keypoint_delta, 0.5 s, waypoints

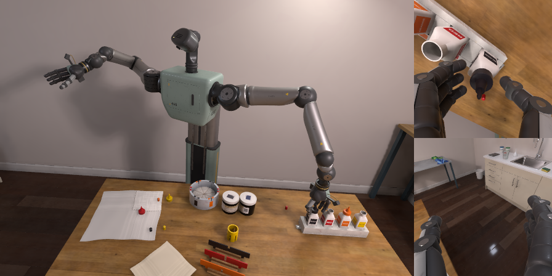R -739 398 1217, -62 34 -71, -76 -3 65, 126, tips 0 -75 145, 23 74 147, 0 74 147, -23 74 147. L 571 871 889, 6 100 4, -88 7 -47, 55, tips 0 35 145, 23 -33 147, 0 -37 147, -23 -33 146. Base. Camera 1007, 2 49 87, 100 -5 0

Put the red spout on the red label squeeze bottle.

R500500500501499500501500500 L497444498503499502495500498t500500500i500500500m500503500r500499500 B500500500
